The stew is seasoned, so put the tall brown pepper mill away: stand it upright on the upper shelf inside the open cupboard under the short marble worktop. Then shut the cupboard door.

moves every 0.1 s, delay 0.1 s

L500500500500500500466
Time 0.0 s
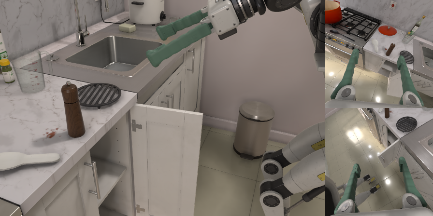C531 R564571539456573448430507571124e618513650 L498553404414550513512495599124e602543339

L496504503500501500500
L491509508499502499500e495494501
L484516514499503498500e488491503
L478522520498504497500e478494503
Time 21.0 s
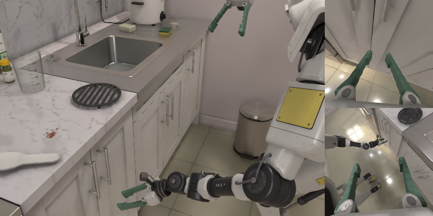C531 R563586539458574447430510571124e627511646 L466728455416552516517496598051e573645395

L515504495
L511504497
L506502498
hold
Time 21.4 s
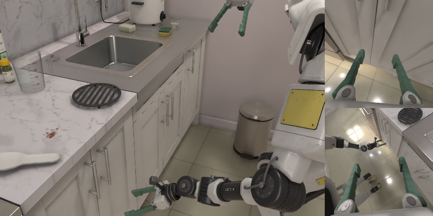C531 R563586539458574448430510571124e627511646 L473730453416552516517496598090e577645392

hold
hold
L500500500
hold
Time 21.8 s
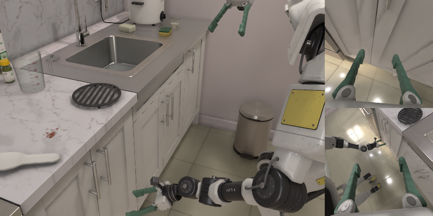C531 R563586539458574448430510571124e627511646 L474730453416552516517496598090e578645392

hold
hold
hold
hold
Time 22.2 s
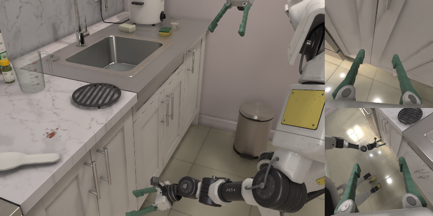C531 R563586539458574448430510571124e627511646 L474730453416552516517496598090e578645392

done
